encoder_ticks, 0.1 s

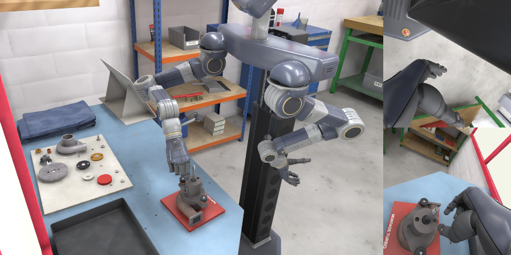R joints 21 67 -88 99 71 -56 6, 379 96 170, -11 7 -99, 31 95 3, 11, tips 15 29 124, 15 66 126, 7 43 71, -10 41 64, -22 40 58. L joints -17 -63 -17 120 0 -103 0, -147 185 60, -91 39 -14, -2 29 96, 96, tips 15 12 123, 21 -106 124, 4 -106 125, -13 -107 122, -28 -104 102. Torso joints 585. Base. Camera 825 841 869, -46 -73 -50, -86 51 3
2283,2809,1051,3177,2855,1406,2119,11,15,29,124,15,66,126,7,43,71,-10,41,64,-22,40,58,1853,1336,1852,3411,2043,875,2052,96,15,12,123,21,-106,124,4,-106,125,-13,-107,122,-28,-104,102,585,0,0,2048

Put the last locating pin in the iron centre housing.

2344,2833,1061,3186,2896,1387,2077,11,16,29,124,15,65,125,7,43,72,-10,41,66,-22,40,58,1853,1336,1852,3411,2042,876,2052,96,15,12,123,21,-106,124,4,-106,125,-13,-107,122,-28,-104,102,585,0,0,2048
